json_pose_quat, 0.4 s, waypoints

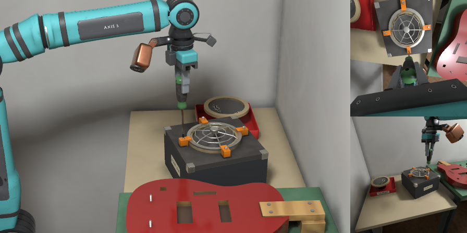R 555 -230 1096, 0 0 -100, -22 -98 0, 31. Base. Camera -357 -1456 1814, 52 72 -47, 81 -59 -2
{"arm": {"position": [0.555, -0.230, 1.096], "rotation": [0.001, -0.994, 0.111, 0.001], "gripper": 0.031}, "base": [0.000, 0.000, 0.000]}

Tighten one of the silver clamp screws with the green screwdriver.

{"arm": {"position": [0.554, -0.230, 1.101], "rotation": [0.001, -0.999, -0.033, 0.001], "gripper": 0.022}}
